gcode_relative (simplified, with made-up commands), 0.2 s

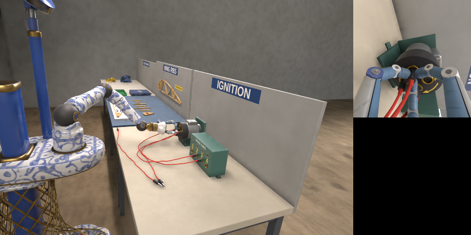R 720 198 94, 98 -6 -17, 8 -66 74, 11, tips 0 -13 132, 12 8 132, -10 8 132. Base. Camera 198 -1091 625, 35 89 -30, 93 -35 7

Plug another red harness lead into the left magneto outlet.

G91 G1 X2.9 Y-0.4 Z0.5 A0.0 B0.0 C0.0 S16.5
